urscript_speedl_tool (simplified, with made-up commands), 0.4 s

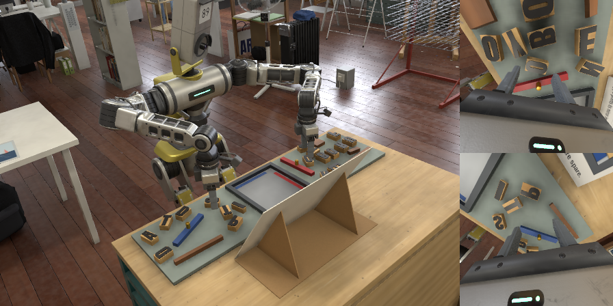R -126 765 1035, 0 100 1, 10 1 -99, 64. L 211 829 1377, 0 100 0, 16 0 -99, 64. Base. Camera 904, -5 51 86, 100 10 0

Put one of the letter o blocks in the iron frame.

right: speedl(in_tool([-0.104, 0.145, 0.135, -0.02, 0.01, 1.25]), a=5)
right: rq_move(106)
left: speedl(in_tool([0.000, 0.000, 0.000, 0.00, 0.00, 0.00]), a=5)
left: rq_move(106)
set_base([0.000, 0.000, 0.000])
